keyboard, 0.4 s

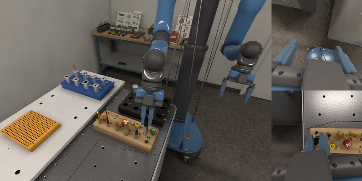R 46 413 365, -9 92 -38, -97 0 24, 15. L 474 436 541, -16 93 -34, -91 0 42, 94. Base. Camera 1449, 1 60 80, 100 -1 0

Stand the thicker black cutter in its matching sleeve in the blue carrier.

R> a61 r41 w50 e7 x15
